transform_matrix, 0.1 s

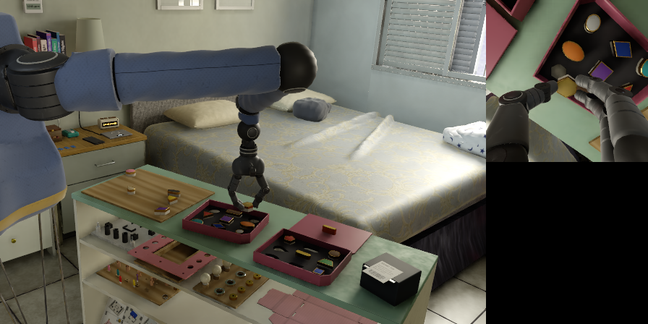R 729 -392 79, 2 -3 -100, -64 77 -3, 30, tips 0 -28 177, 15 24 178, -15 25 178. Base. Camera -598 -1172 798, 80 49 -35, 53 -84 5
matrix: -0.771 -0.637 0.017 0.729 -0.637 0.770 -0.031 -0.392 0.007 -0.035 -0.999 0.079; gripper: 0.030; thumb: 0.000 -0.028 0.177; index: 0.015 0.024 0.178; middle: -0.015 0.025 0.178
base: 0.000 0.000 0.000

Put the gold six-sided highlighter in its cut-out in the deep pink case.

matrix: -0.777 -0.630 0.019 0.732 -0.630 0.775 -0.042 -0.415 0.012 -0.045 -0.999 0.071; gripper: 0.015; thumb: 0.000 -0.018 0.174; index: 0.015 0.018 0.176; middle: -0.015 0.015 0.176
